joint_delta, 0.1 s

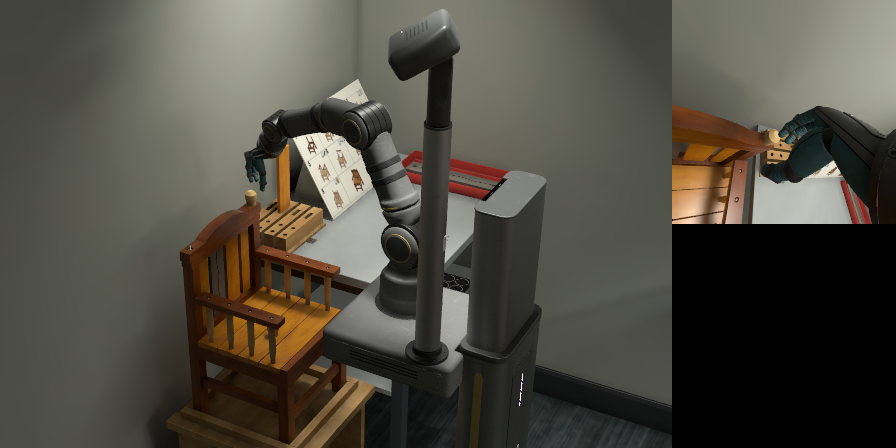R joints 6 21 -12 94 -10 30 24, 562 -160 585, 0 1 -100, 85 -53 0, 42, tips 12 12 104, 17 67 105, 3 67 105. Torso joints 569. Base. Camera -818 1865 1782, 44 -77 -47, -87 -50 0

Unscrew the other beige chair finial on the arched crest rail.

R414592403388439587727499t500500500i500500500 B500500500
